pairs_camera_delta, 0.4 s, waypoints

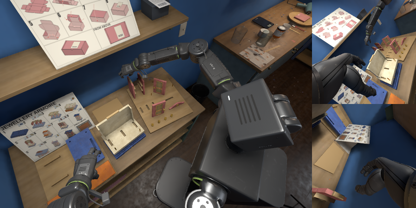R -194 -186 1007, -23 14 96, -95 20 -26, 32, tips 13 17 105, 20 62 105, 6 62 105, -9 33 55, -18 33 50. L -213 218 557, -6 34 94, 10 94 -33, 66, tips 13 0 105, 20 -79 105, 5 -78 105, -8 -34 55, -18 -33 50. Base. Camera 1069, 4 -53 -85

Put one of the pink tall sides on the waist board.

R: position x=+5 y=-9 z=+83 rotation rx=+8.9 ry=-4.4 rz=-9.6 grip=+1 thumb thumb_x=+0 thumb_y=+0 thumb_z=+0 index index_x=+0 index_y=+0 index_z=+0 middle middle_x=+0 middle_y=+0 middle_z=+0 ring ring_x=+0 ring_y=+1 ring_z=+0 little little_x=+1 little_y=+0 little_z=-1 | L: position x=+0 y=+0 z=+0 grip=-1 thumb thumb_x=+0 thumb_y=+1 thumb_z=-1 index index_x=+0 index_y=+1 index_z=+0 middle middle_x=+0 middle_y=+0 middle_z=+0 ring ring_x=+0 ring_y=+0 ring_z=-1 little little_x=+0 little_y=+0 little_z=+0 | base forward=+0 left=+0 turn_left=+0.0
